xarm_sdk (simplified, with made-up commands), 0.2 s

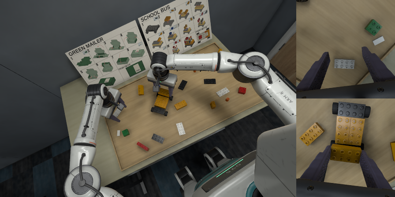R 562 -18 92, 0 0 -100, 81 59 0, 62. L 590 240 93, 0 0 -100, -63 78 0, 73. Base. Camera 240 127 811, 43 -7 -90, -50 -85 -17
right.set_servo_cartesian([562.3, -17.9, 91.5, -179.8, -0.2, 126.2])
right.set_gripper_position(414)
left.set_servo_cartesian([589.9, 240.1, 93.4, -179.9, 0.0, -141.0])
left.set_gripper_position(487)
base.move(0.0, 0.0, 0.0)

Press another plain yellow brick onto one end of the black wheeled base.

right.set_servo_cartesian([565.7, -15.6, 91.5, -180.1, 0.2, 128.2])
right.set_gripper_position(349)
left.set_servo_cartesian([589.8, 240.1, 93.4, -180.0, 0.0, -141.0])
base.move(0.0, 0.1, 0.0)
